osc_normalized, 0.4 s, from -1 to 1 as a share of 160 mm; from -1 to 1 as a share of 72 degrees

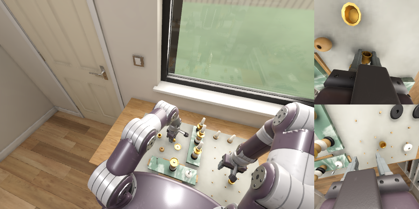R 337 -262 153, 0 0 -100, -8 -100 0, 54. L 486 64 23, -1 0 -100, 95 -32 -1, 29. Base. Camera 18 24 906, 64 22 -74, 32 -95 0

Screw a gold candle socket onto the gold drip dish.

[0.000, 0.000, 0.000, 0.000, 0.000, 0.000, -0.15, 0.000, 0.000, 0.000, 0.000, 0.000, 0.000, 0.13, 0.000, 0.000, 0.000]
